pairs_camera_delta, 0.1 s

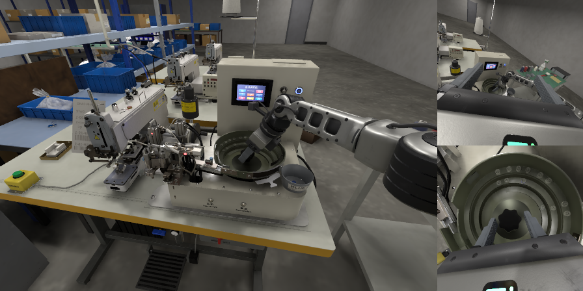R 96 26 632, -38 58 72, 60 -44 67, 58. L -159 -182 156, 70 -33 63, 71 30 -63, 110. Camera 1262, 0 -83 -56

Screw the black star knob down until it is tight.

R: position x=+0 y=+1 z=+0 rotation rx=+0.3 ry=-4.8 rz=-3.5 grip=-40 | L: position x=+0 y=+0 z=+0
